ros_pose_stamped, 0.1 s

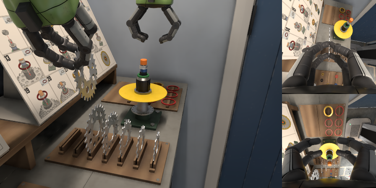R 515 -183 176, 0 0 -100, -100 1 0, 37, tips 18 -26 130, 18 26 131, -18 26 131, -18 -26 131. L 601 83 198, -3 -60 -80, -99 -11 12, 0, tips 18 6 145, 18 -5 146, -18 -6 146, -18 6 146. Base. Camera 397 435 300, 22 -89 -41, -97 -24 2
right_pose: {position: {x: 0.5152, y: -0.1828, z: 0.1761}, orientation: {x: 0.705, y: -0.709, z: -0.001, w: 0.001}}
right_gripper: {position: 0.0368}
right_thumb: {thumb_x: 0.0183, thumb_y: -0.0264, thumb_z: 0.1304}
right_index: {index_x: 0.0184, index_y: 0.0264, index_z: 0.1312}
right_middle: {middle_x: -0.0184, middle_y: 0.0260, middle_z: 0.1309}
right_ring: {ring_x: -0.0184, ring_y: -0.0258, ring_z: 0.1308}
left_pose: {position: {x: 0.6013, y: 0.0833, z: 0.1979}, orientation: {x: 0.721, y: -0.618, z: 0.193, w: 0.249}}
left_gripper: {position: 0.0000}
left_thumb: {thumb_x: 0.0184, thumb_y: 0.0062, thumb_z: 0.1454}
left_index: {index_x: 0.0184, index_y: -0.0055, index_z: 0.1457}
left_middle: {middle_x: -0.0184, middle_y: -0.0056, middle_z: 0.1456}
left_ring: {ring_x: -0.0184, ring_y: 0.0061, ring_z: 0.1458}
base: {forward: 0.0000, left: 0.0000, turn_left: 0.000}

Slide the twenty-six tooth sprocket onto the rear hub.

right_pose: {position: {x: 0.5154, y: -0.1824, z: 0.1764}, orientation: {x: 0.705, y: -0.709, z: 0.000, w: 0.001}}
right_thumb: {thumb_x: 0.0183, thumb_y: -0.0265, thumb_z: 0.1304}
right_index: {index_x: 0.0184, index_y: 0.0265, index_z: 0.1311}
right_middle: {middle_x: -0.0184, middle_y: 0.0258, middle_z: 0.1309}
right_ring: {ring_x: -0.0184, ring_y: -0.0257, ring_z: 0.1308}
left_pose: {position: {x: 0.5948, y: 0.0780, z: 0.2041}, orientation: {x: 0.765, y: -0.520, z: 0.193, w: 0.327}}
left_thumb: {thumb_x: 0.0184, thumb_y: -0.0128, thumb_z: 0.1344}
left_index: {index_x: 0.0184, index_y: 0.0239, index_z: 0.1263}
left_middle: {middle_x: -0.0184, middle_y: 0.0237, middle_z: 0.1263}
left_ring: {ring_x: -0.0184, ring_y: -0.0241, ring_z: 0.1265}
base: {forward: 0.0000, left: -0.0002, turn_left: -0.001}
